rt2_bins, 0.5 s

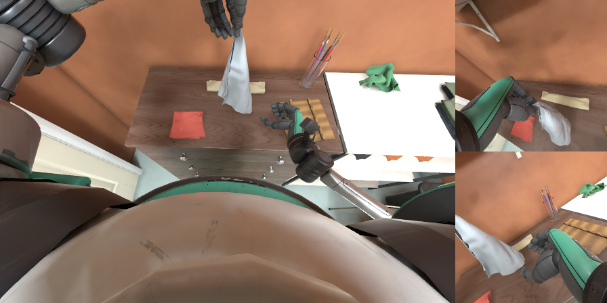R 385 -98 314, 55 72 -43, 80 -61 0, 44, tips 15 17 124, 21 76 125, 4 76 125, -12 77 121, -27 78 109. L 479 33 501, 18 -15 -97, -73 -68 -3, 0, tips 15 -37 126, 22 -49 125, 4 -48 126, -12 -47 122, -28 -49 109. Base. Head 6 66. Camera 72 6 721, 38 4 -92, 10 -99 0

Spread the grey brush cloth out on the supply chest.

0 127 135 132 124 132 110 138 128 128 128 128 128 128 128 128 128 128 128 128 128 128 128 136 124 130 128 131 168 255 128 128 128 128 128 128 128 128 128 128 128 128 128 128 128 128 128 128 128 128
